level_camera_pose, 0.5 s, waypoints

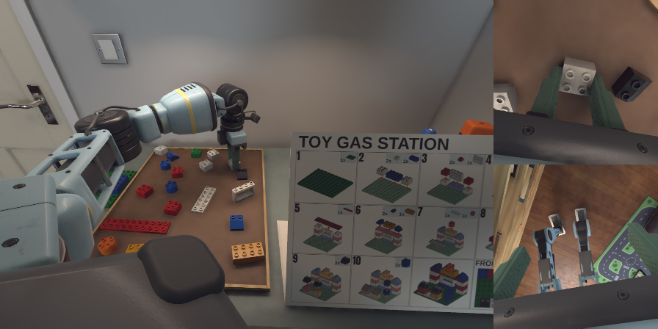R 249 246 -69, 0 100 0, 60 0 -80, 110. L -43 399 598, -1 100 0, 38 0 -92, 31. Base. Head 53 34. Camera 424, 0 57 82, 100 0 0
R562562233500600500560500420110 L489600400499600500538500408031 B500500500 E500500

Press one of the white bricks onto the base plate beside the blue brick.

L488595399499600500544500410020
